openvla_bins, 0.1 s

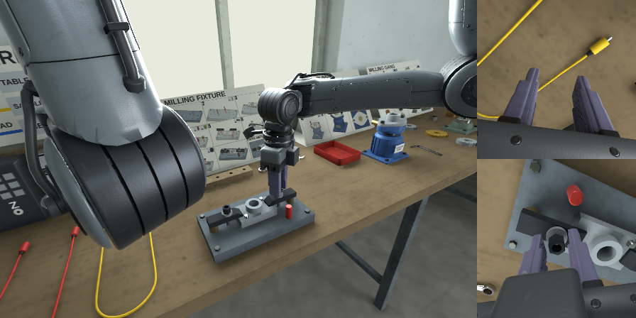R 101 72 567, 8 89 46, -53 43 -73, 28. L -280 89 537, 8 89 45, 44 -44 78, 40. Base. Camera 414, -7 -89 -46

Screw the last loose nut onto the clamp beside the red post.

128 128 128 125 89 108 76 128 128 128 128 128 128 108 128 128 128
